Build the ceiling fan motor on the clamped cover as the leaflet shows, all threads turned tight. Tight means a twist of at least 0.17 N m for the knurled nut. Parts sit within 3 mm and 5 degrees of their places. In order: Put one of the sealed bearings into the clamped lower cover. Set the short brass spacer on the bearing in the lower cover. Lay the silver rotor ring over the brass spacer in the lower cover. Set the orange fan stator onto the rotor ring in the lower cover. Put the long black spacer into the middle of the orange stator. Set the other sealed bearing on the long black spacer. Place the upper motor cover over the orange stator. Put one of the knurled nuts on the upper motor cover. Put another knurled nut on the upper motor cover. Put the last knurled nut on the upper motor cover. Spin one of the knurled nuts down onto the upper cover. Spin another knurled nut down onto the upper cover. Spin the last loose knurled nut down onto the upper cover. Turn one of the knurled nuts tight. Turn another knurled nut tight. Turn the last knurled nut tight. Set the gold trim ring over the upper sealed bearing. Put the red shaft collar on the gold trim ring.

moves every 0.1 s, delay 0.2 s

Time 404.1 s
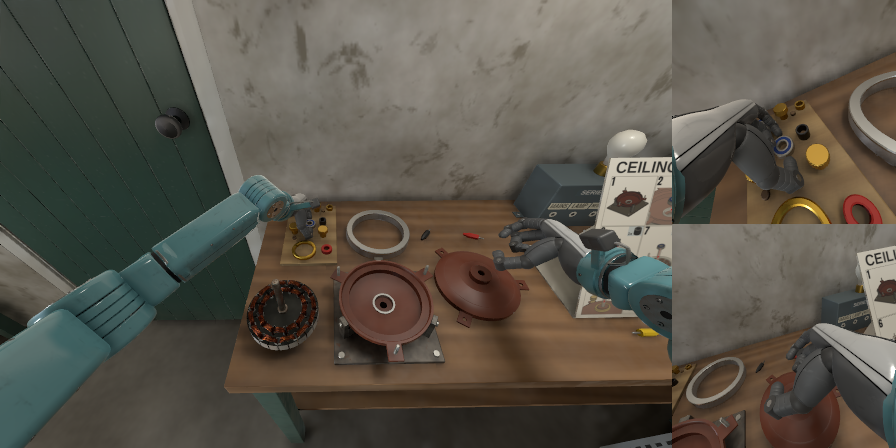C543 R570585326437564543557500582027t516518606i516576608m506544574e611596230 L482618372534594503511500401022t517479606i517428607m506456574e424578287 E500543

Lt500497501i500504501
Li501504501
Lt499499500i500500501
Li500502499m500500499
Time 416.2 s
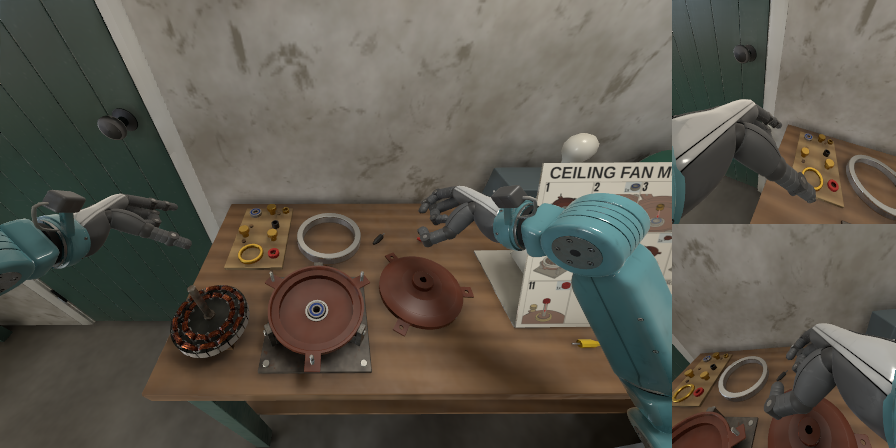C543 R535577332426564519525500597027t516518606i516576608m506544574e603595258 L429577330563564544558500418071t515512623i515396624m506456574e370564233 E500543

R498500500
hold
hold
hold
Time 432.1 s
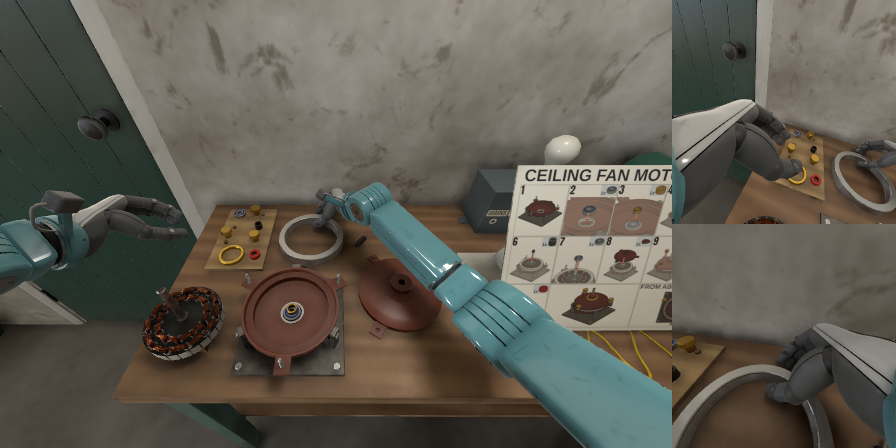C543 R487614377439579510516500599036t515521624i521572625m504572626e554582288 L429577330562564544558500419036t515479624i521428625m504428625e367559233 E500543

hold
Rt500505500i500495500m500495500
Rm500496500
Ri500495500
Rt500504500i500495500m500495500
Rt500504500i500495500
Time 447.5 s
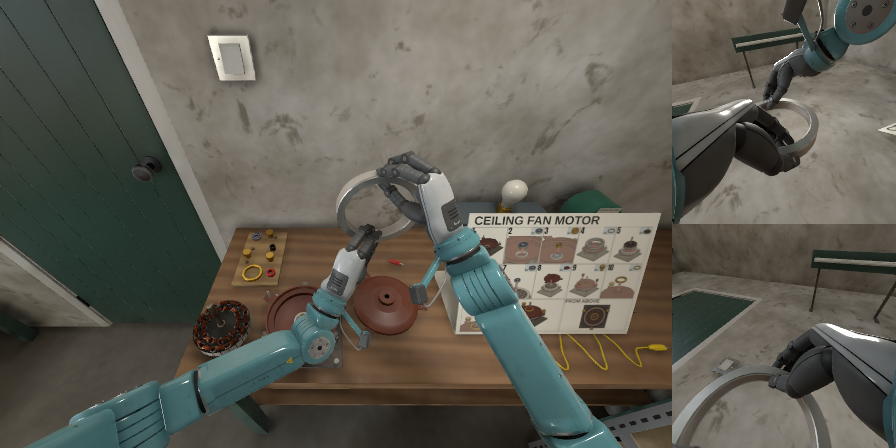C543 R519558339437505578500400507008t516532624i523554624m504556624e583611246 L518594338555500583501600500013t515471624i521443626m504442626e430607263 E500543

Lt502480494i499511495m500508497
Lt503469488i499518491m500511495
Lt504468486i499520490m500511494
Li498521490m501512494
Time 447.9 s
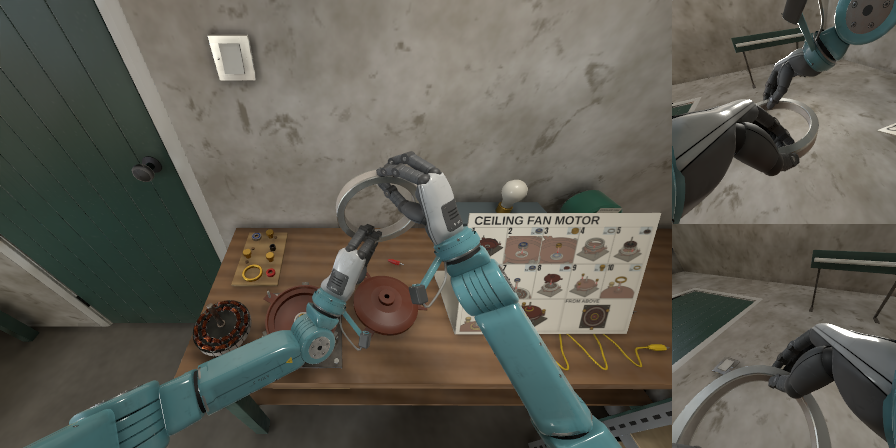C543 R519558339437505578500400507008t516532624i523554624m504556624e583611246 L518594338555500583501600500009t515468624i522444625m504444625e430607263 E500543

hold
hold
hold
R493506501494501500500 L492506494494500500500
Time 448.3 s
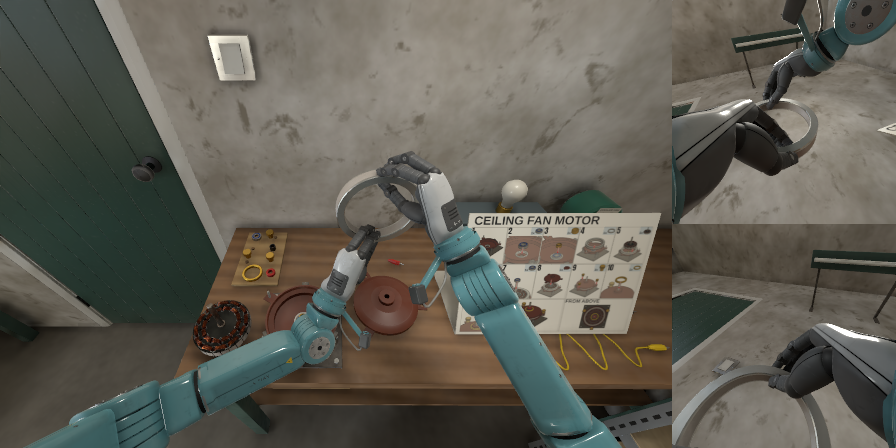C543 R519558339437505578500400507008t516532624i523554624m504556624e583611246 L518594338555500583500600500008t514467624i518444625m505444625e430607263 E500543

R485513502488502501500 L484512488488501500500
R480518502484502501500 L478516483484502501500
R479520503482502501500 L476516483482502501500
R479522504482502501500 L476517482482502501500
R479522504482502501500e493499509 L476516483482502500500
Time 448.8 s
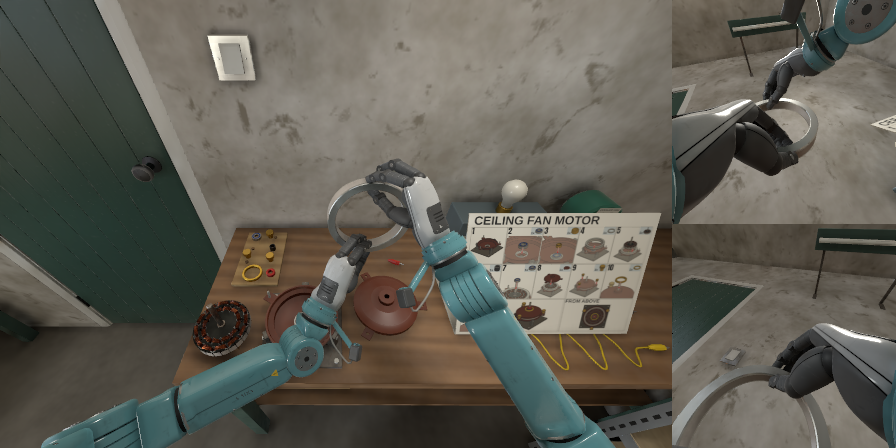C543 R513564340439519577501403524008t516532624i523554624m504556624e582611247 L511600333556515581499598482008t514468624i518445625m505444625e420609253 E500543

R479523503482503500500e491500510 L476516483482503500500e479501468
R479524503482503501500e488501510 L476515484482503501500e480499469
R479525503481502501500e484502509 L476514484482502501500e478496474
R479526503481502501500e481501508 L476513485482502501500e474490484
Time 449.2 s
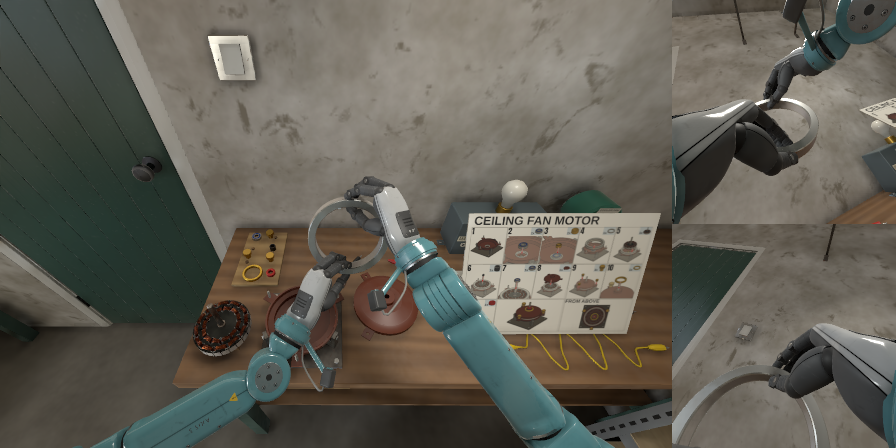C543 R504575342442538572504413549008t516532624i523554624m504556624e577611250 L501608326559536572497590457008t514468624i518445625m505444625e411610239 E500543

R479527503482502501500t506537481i497480490m501497499e480501507 L476514486482502501500e469484494
R479527503482502501500e483499510 L476513486482502501500
R480528502482502501500e490496516 L476513487481502501500
R481528502482503501500i499481492e494493519 L477512488481502501500
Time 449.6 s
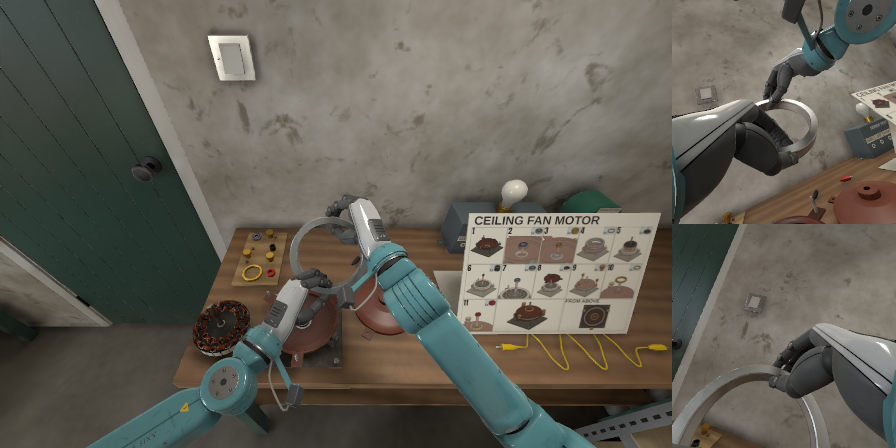C543 R495588343443555561507429570008t515533624i521555625m505557625e569612254 L491614319560555558494576435008t514468624i518445625m505444625e398604236 E500543

R484529502481503501500e490494516 L479512489481502501500
R486529501481502501500e490494515 L481512489481502500500
R488529500481502501500e493494515 L484512490481502501500
R491529500482502500500e492494512 L486510491482502501500
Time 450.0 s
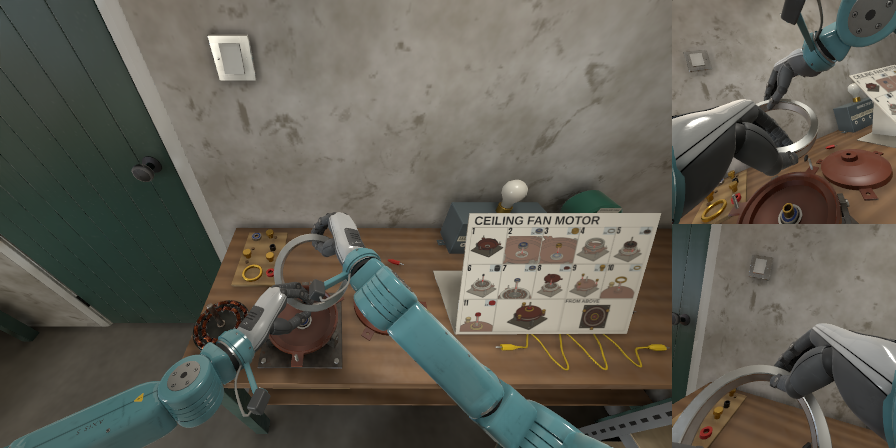C543 R488601343444569546511451586008t515534624i520556625m505557625e566609260 L482620313561569539491555417008t514468624i518445625m505444625e386592240 E500543

R494529500482502500500e490496508 L488510491482502501500
R495529499482502501500e490498505 L491510492481502501500t505469486m499513493
R498530499481503501500e491498505 L493510493481503501500
R500530498481503501500e493497505 L495509494481502501500
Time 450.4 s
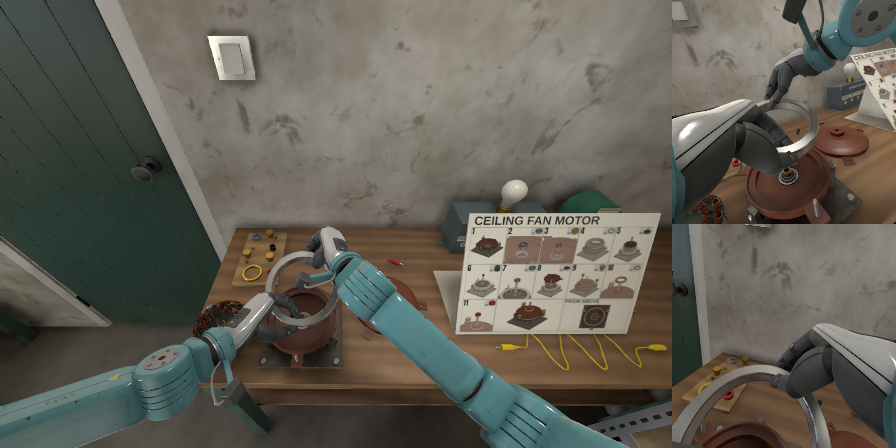C543 R483615342445578528514475596008t515534624i520556625m505557625e562608263 L477625309562577518488532406008t514467624i518445625m505444625e380583246 E500543

R501528497482502501500e498495508 L496508494482502501500m502512494
R502525497484502501500e503494511 L498507495484502501500
R503515499490501500500e504495509 L499504498490501501500
Re503498504 L500501499
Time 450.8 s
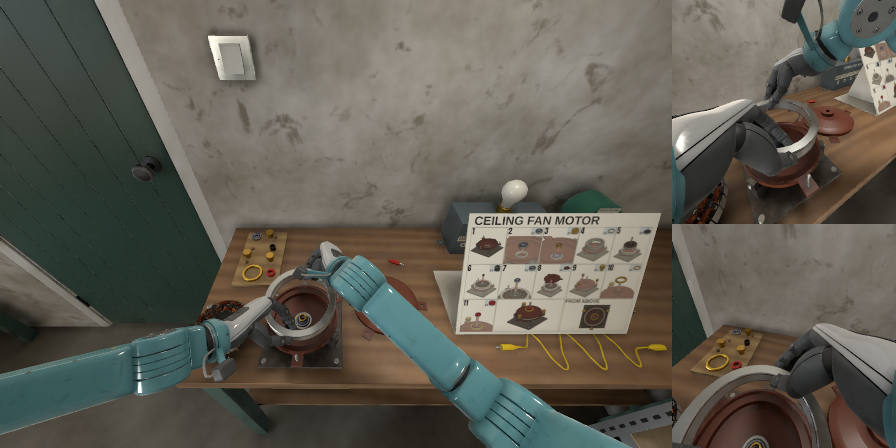C543 R483626341444582511518498598008t515534624i520556625m505558625e560607265 L475629306561579497484509402008t513467624i518445625m503444625e378577252 E500543

R502498500
Lm500513493
hold
R501502501500500501500 L500503500
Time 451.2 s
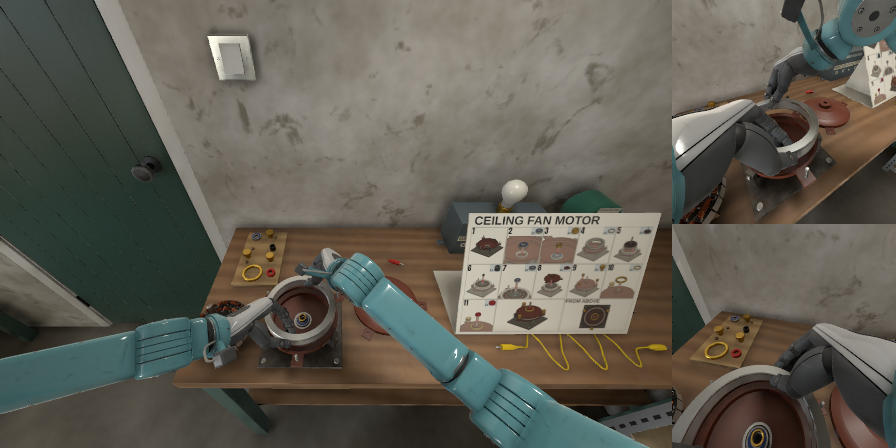C543 R483631340444583505519507598008t515534624i520556625m505558625e560606267 L475630305560579490483500401008t514467624i518445625m505443625e378575255 E500543

R501509501500500502500 L500509500500500501500
R502513501 L500513499499500502500
R502513501500499501500 L500512500
R502510501500499501500 L500511499
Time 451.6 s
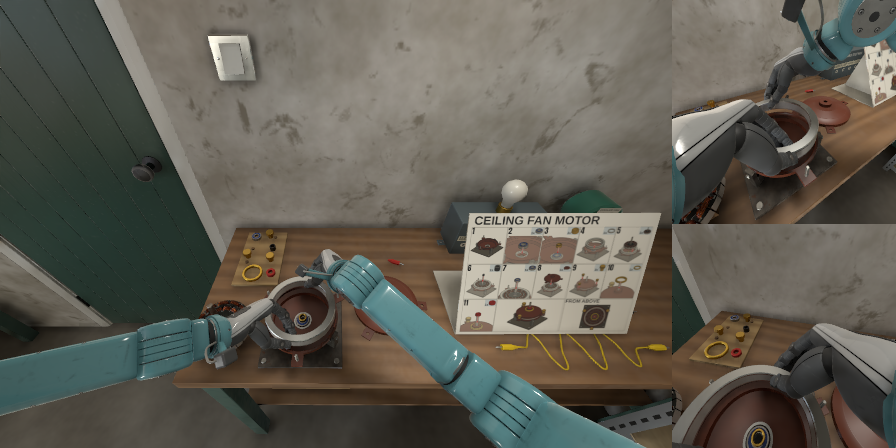C543 R483634340443582505519507598008t515534624i520556625m505558625e560607266 L475633305560580490483500401008t514467624i518445625m504443625e379577255 E500543

R502509501t508536482i499480490 L500510499
R501506501 L500507499
hold
Ri496479489
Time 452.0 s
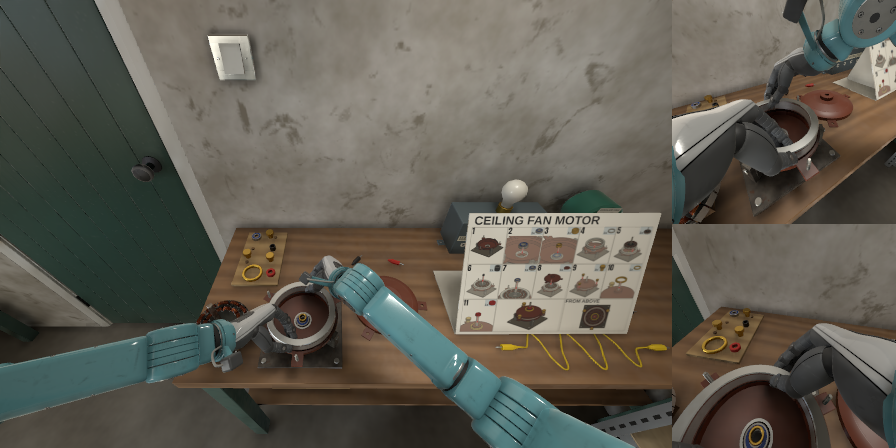C543 R483638340442582504518507598008t515534624i521556625m505557625e561607265 L475637305559580489483499401008t513467624i518445625m504443625e380578255 E500543

hold
hold
hold
R501503500499500500500t504520493i499489496m500499500 Lt503484495i502511496m500507497
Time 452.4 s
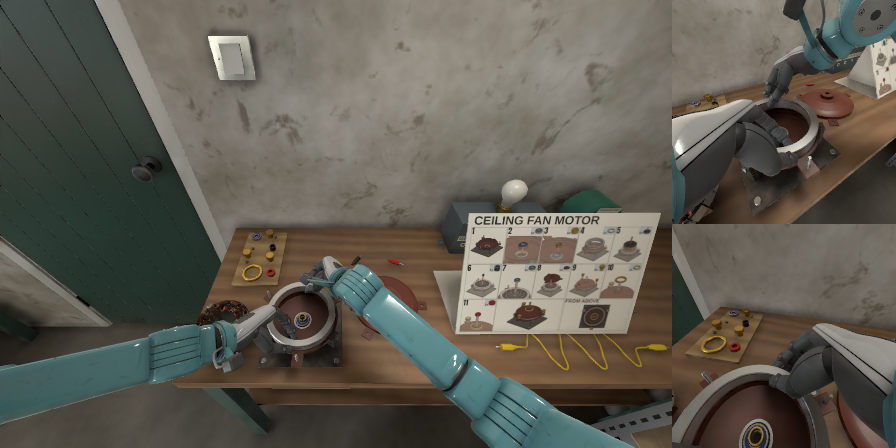C543 R483638340442581505518507598007t515533624i522555625m506557624e560607265 L475638306559580489483499401008t513467624i518445625m504443625e380579255 E500543

Rt501500500i501500500m500499500 L500499499t500501500i500501500m500501500
R501502500t500499500i500501500m500501500 Li499499500m500499500
Rt500499499i500502500m500502500 L500498499t500501500i499499500m500499500
Rt501500499i500503500m500504500 Lt500501499i499498499m500498499
R501500499t501499499i500503500m500505501 L500498500t500502499i500498499m500498499
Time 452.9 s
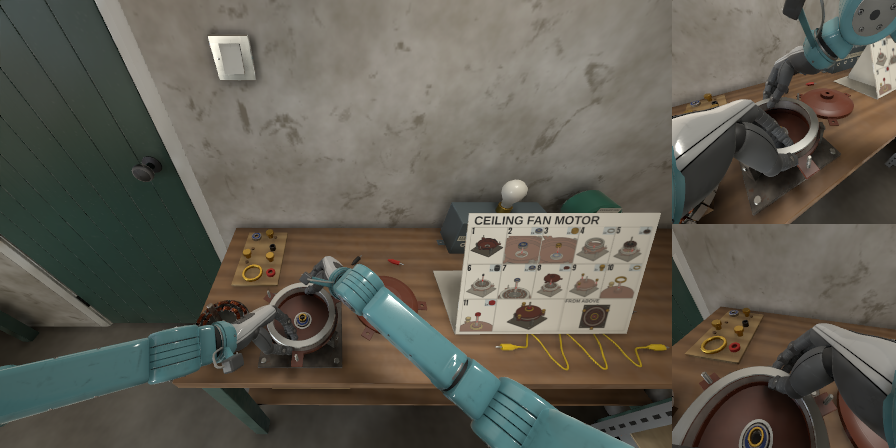C543 R483638341442581504518508598011t515530625i522556625m506556624e560607265 L475638305559580489483499401012t513470624i518443625m504442626e380579254 E500543

R501492499t500494500i500510500m500512502 L499490500t501507500i501490499m500490499
R502482500t500492500i499512500m499515502 L497479501t501507501i502488501m501488500
R507472500t500494501m499510501e508495507 L491469503500498500500t502505501i503491501m501491500
R514467498501501500500t500498500m499503500e515495507 L484465506500496499500
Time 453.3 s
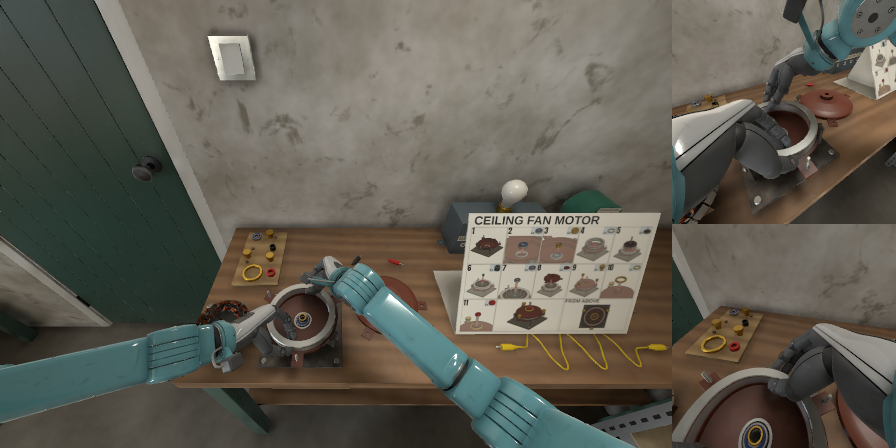C543 R483636340442582504518508598022t515527624i522563625m506565625e561607265 L475635305559580489483499401022t513474623i518437624m504435625e379576255 E500543

R526471495502504502500e526497501 L475470510501490497500
R538478493502507503500t500501500 L468479514501485496500
R546484491503508504500 L465485515501482495500
R549486490504508504500 L465487516501482495500
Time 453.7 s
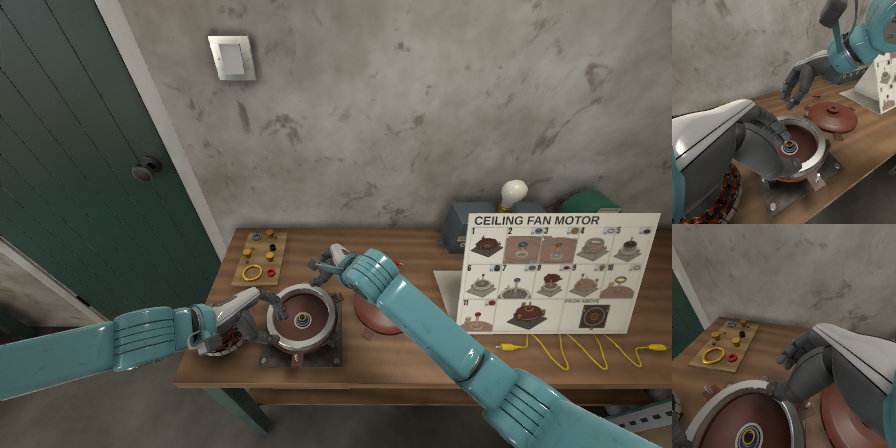C543 R489625340442581507521507598032t515523624i521570625m505571625e567606267 L468623308561579494490500400032t515477624i520430625m505429625e374569252 E500543

R549488490504509505500 L465488516502482495500
R549488491503509505500e536499475 L466487517502482495500
R548488491503509504500e536496475 L466487516502482494500
R548488491504509504500e534493473 L466488516501482495500
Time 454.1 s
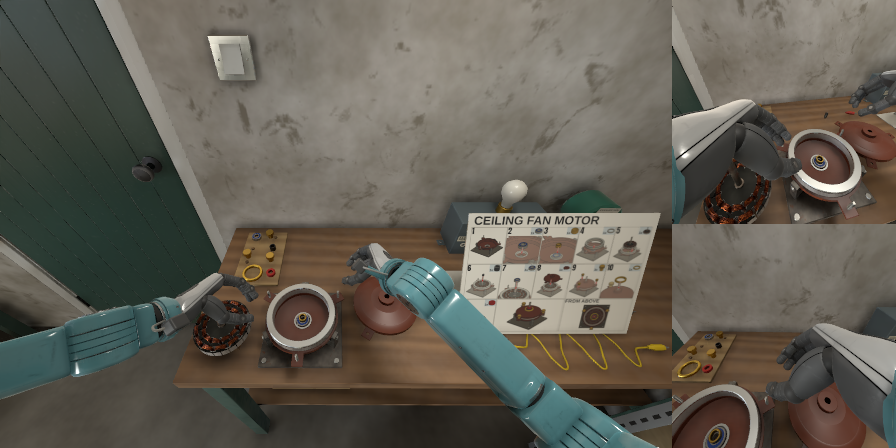C543 R512618336438576520534503594032t515523624i521570625m505570625e586607254 L452616316566574514519502402032t515477624i521430625m505429625e369562242 E500543

R548488490504509504500 L466488516501481495500
R549488490503509504500 L467488516501482495500
R548488491503509504500 L470489515502484495500
R545489492504508504500 L475491512501486496500
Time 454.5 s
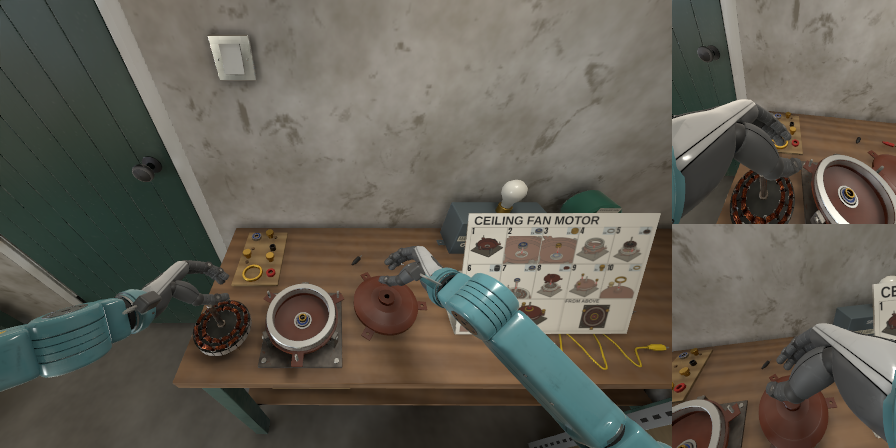C543 R532613333437570532546501589032t515523624i521570625m505570625e600604242 L437611323565568533545501411032t515477624i521430625m505429625e367557237 E500543

R536491493503507504500 L485495507
R527493495502505503500 L495498502500497500500
R515496497501503501500
hold
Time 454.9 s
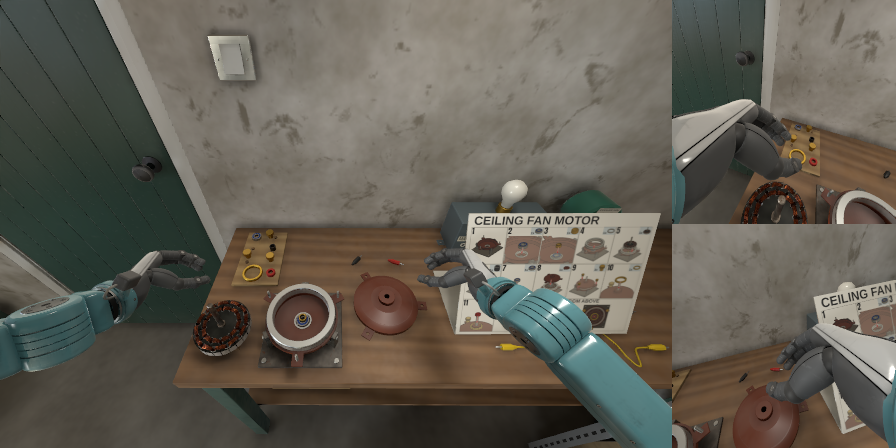C543 R548608330437566541554500584032t515523624i521570625m505570625e607600233 L429608328562565544558500418032t515477624i521430625m505429625e366555236 E500543

hold
hold
hold
B500501500
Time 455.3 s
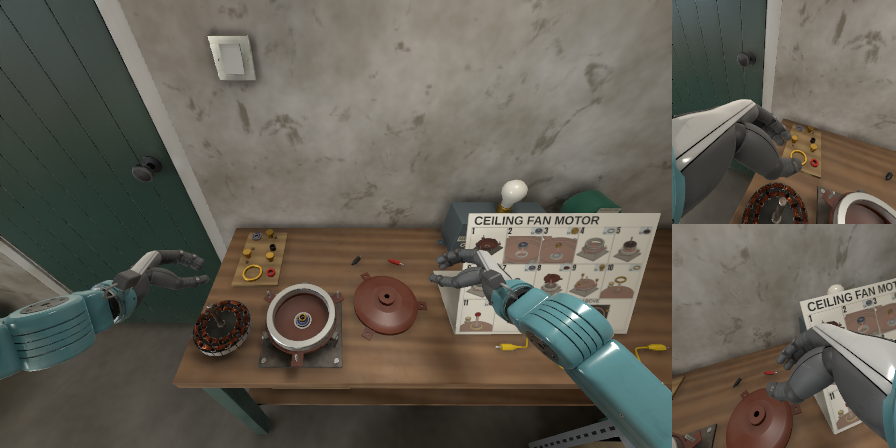C543 R552607329437565543557500583032t515523624i521570625m505570625e609598231 L429607328562565544558500419032t515477624i521430625m505429625e366555236 E500543

B500508500
B500521500
B501535500
B501547499
L498501501 B501555499
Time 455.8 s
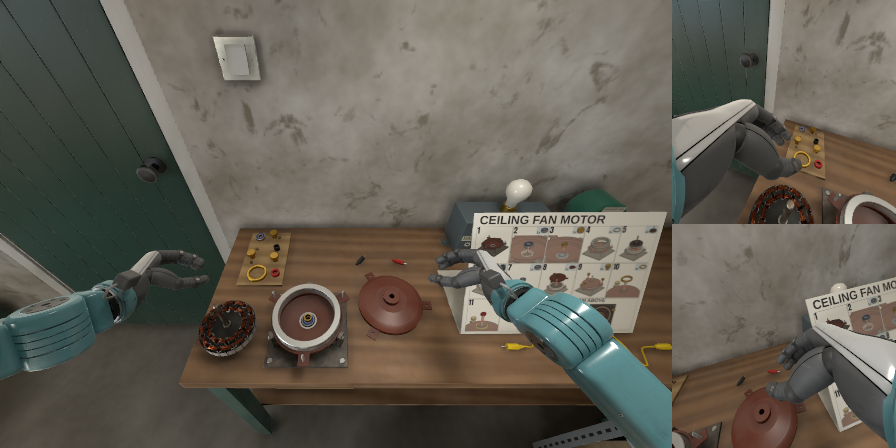C543 R552607329437564543556500583032t515523624i521570625m505570625e609598231 L428607328562565544558500419032t515477624i521430625m505429625e365555236 E500543

B501559499
B501559500
B500555500
B500548500
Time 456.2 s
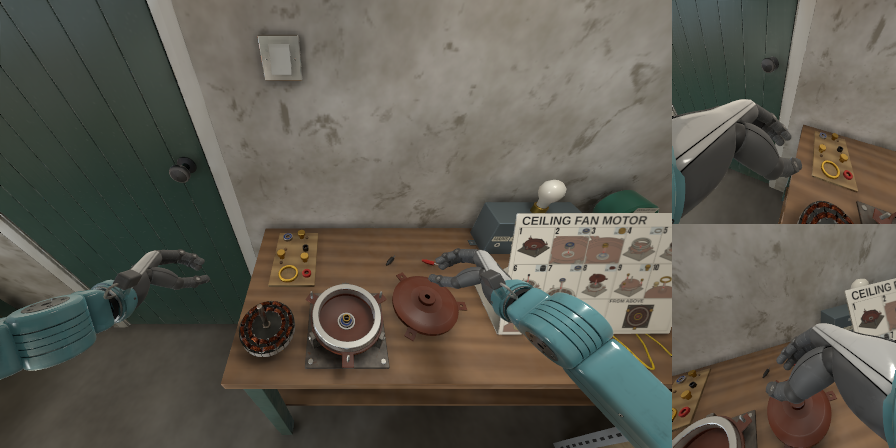C543 R552607329437565543556500583032t515523624i521570625m505570625e609598231 L429608328562565544558500419032t515477624i521430625m505429625e366555236 E500543

B501538499
B501525499
L502500500500500500500 B500510500
hold
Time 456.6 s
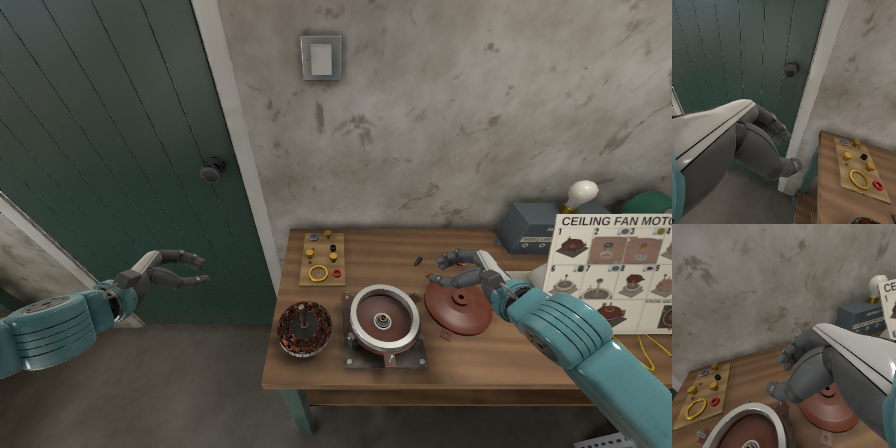C543 R552607329437565543557500582032t515523624i521570625m505570625e610598231 L429608328562565544558500419032t515477624i521430625m505429625e367555236 E500543

hold
hold
hold
hold
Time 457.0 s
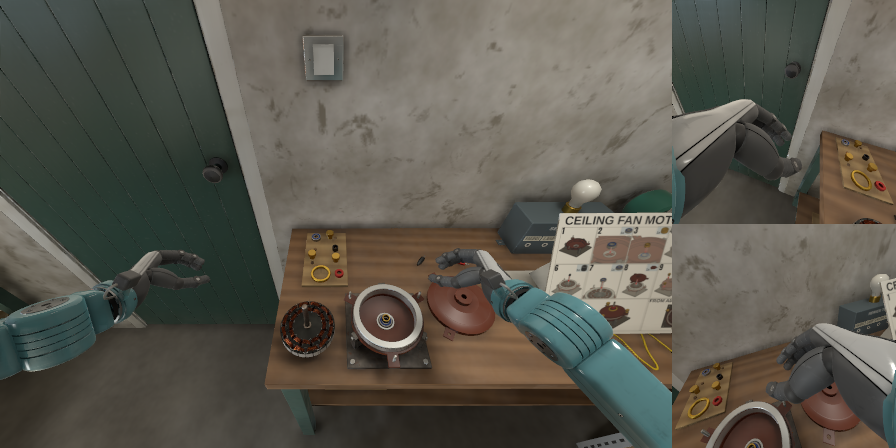C543 R552607329437565543557500583032t515523624i521570625m505570625e609598231 L429607328562565544558500419032t515477624i521430625m505429625e366555236 E500543

hold
R491503497501499502500t500499500i500501500m500501500 L509506498501503497500t500501500i501499500
R479507495503497505500 L517512496502507493500
R468512492504496508500 L524518494503511490500
